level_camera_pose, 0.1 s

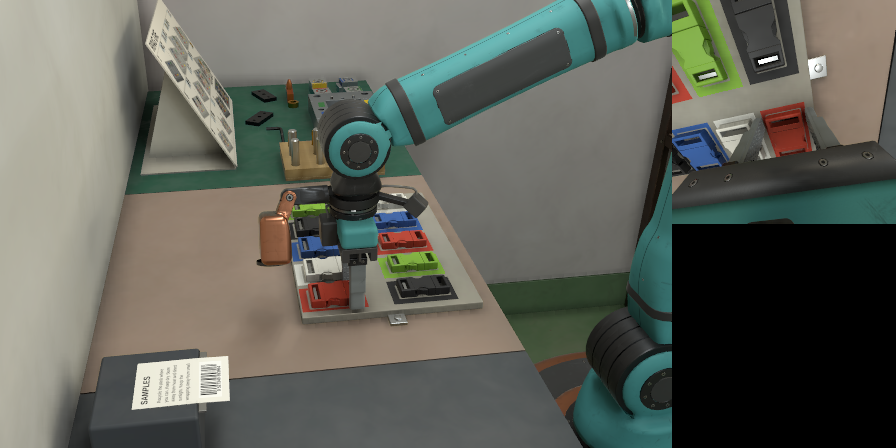R 20 588 921, 0 100 0, 14 0 -99, 57. Camera 614, 0 47 88, 100 1 0
R505647480500600500514500401057

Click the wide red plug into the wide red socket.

R506644480
